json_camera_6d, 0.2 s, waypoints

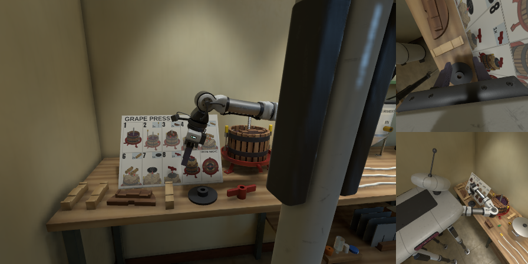R -47 100 678, -32 91 25, 1 -26 97, 49. Base. Camera 407, 1 -97 -26
{"arm": {"position": [-0.047, 0.100, 0.678], "rotation": [-0.948, -0.310, -0.070, 0.014, -0.259, 0.966], "gripper": 0.049}, "base": [0.000, 0.000, 0.000]}

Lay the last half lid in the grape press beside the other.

{"arm": {"position": [-0.103, 0.123, 0.658], "rotation": [-0.948, -0.310, -0.070, 0.014, -0.259, 0.966], "gripper": 0.049}, "base": [0.000, 0.000, 0.000]}
